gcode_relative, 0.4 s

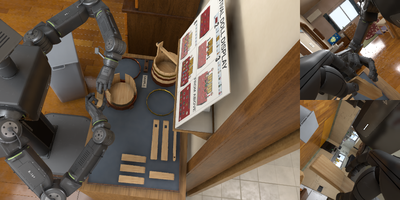R 362 20 229, 21 96 -18, -97 23 11, 42, tips 13 12 105, 20 66 106, 6 67 105, -8 34 51, -18 32 47. L 372 42 266, -14 -33 -93, 18 92 -35, 2, tips 12 -30 105, 21 -44 106, 5 -47 105, -8 -33 50, -17 -33 46. Base. Camera 571 -463 1183, 2 46 -89, 99 8 6

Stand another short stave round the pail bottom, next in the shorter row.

T1 G91 G1 X0.1 Y-25.9 Z1.1 A-1.2 B1.9 C-1.5 S42.3
T1 M100 (ring) 0.0 -0.1 2.4
T1 M100 (little) -0.7 0.1 1.0
T2 G91 G1 X0.9 Y0.8 Z-0.4 A0.2 B-0.1 C0.5 S0.0
T2 M100 (ring) -0.9 -0.9 -1.6
T2 M100 (little) -0.2 -1.0 -0.5
